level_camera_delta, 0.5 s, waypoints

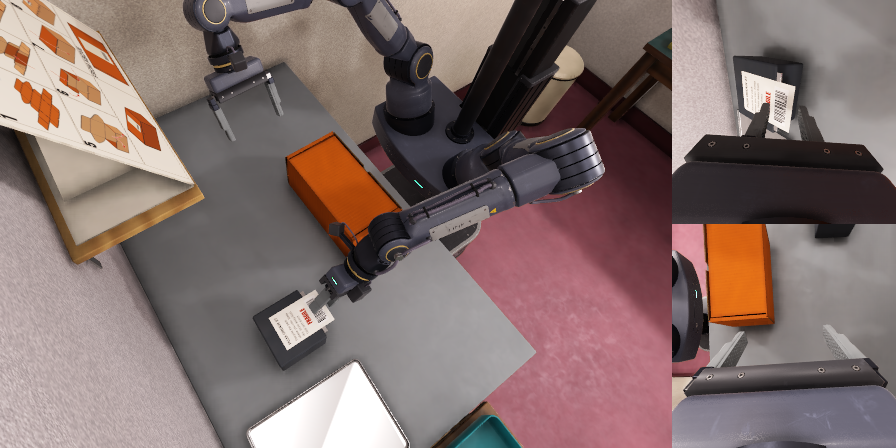R -142 664 563, 30 87 -40, -80 1 -60, 110. L 15 796 203, -51 79 -34, 66 61 44, 40. Base. Camera 1685, 5 90 44, 100 -5 0

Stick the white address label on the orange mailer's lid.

R500500500 L491488492500500500482 B500500500
